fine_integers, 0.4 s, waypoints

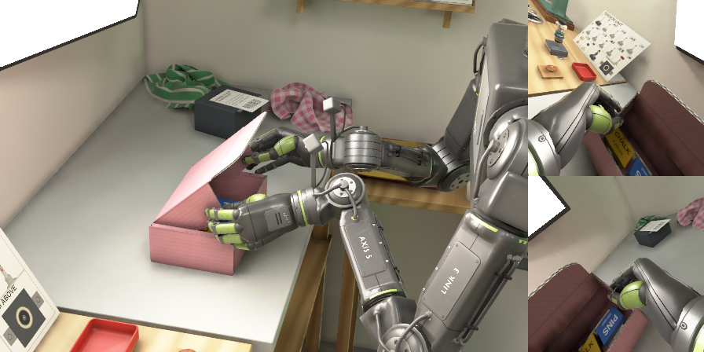R 500 -119 112, 85 40 -34, 42 -91 1, 1, tips 17 38 124, 20 54 126, 4 53 124, -13 58 121, -27 50 110. L 506 90 112, 85 -40 -35, -43 -90 -1, 2, tips 14 -38 124, 21 -57 126, 4 -53 125, -12 -52 121, -20 -50 108. Base. Camera 205 1264 856, 16 -86 -48, -98 -20 3
49997,-11870,11207,-23283,-5289,-16471,57,1687,3836,12430,2012,5441,12571,409,5346,12417,-1257,5801,12059,-2658,5033,10953,50638,9048,11182,23400,-5357,16207,224,1449,-3754,12410,2134,-5680,12626,408,-5277,12470,-1202,-5188,12083,-1970,-4982,10794,0,0,0

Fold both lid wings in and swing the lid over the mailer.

49967,-11800,10794,-23344,-5401,-16277,29,1686,5160,11954,1963,4132,12026,412,5263,12372,-1257,5785,12052,-2797,5107,10952,49241,9250,11445,23255,-6420,15221,2825,1421,-2028,12415,1987,-7387,12546,408,-6739,12476,-1202,-6832,12080,-2402,-7038,10890,5,10,-2
